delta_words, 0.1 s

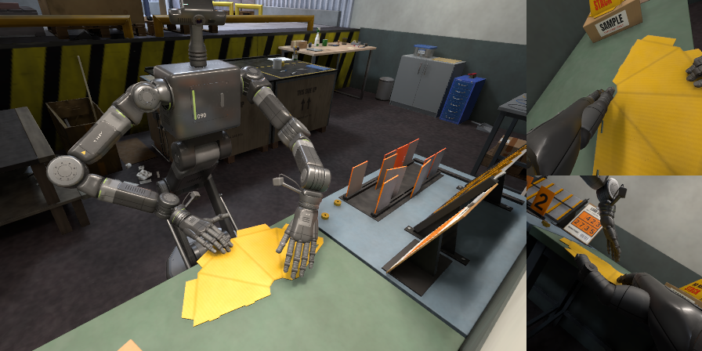R -127 699 672, 53 81 -27, 63 -58 -51, 54, tips 110 50 58, 22 118 119, 4 121 122, -13 121 115, -31 110 98. L 109 633 620, -11 98 17, 17 -15 97, 29, tips 55 -104 74, 27 -143 97, 4 -153 102, -17 -145 98, -39 -120 89. Base. Camera 1487, 2 53 85, 100 -3 0

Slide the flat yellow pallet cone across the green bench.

R left 1 down 4 away 1 tipaway 1 tipleft 1 close 15t500500500i500500500m502488505r499498502l500500500 L away 1 open 1t500500500i500500500m500500500r500500500l499498497 B500500500
